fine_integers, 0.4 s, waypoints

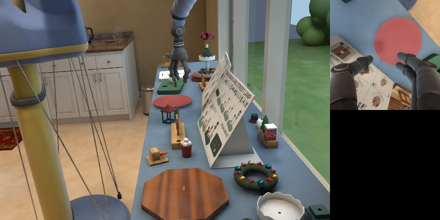R 667 -13 164, 0 2 -100, -25 97 2, 62, tips 0 -43 176, 15 41 178, -15 42 178. Base. Camera 45 -1500 570, 31 89 -35, 93 -35 -8
66660,-1300,16365,-3906,31113,255,6190,0,-4305,17642,1517,4113,17825,-1517,4157,17838,0,0,0

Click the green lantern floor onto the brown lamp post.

66614,-1287,16402,-3911,31107,283,6183,0,-4278,17638,1517,4147,17830,-1517,4142,17850,-486,-8999,-1602
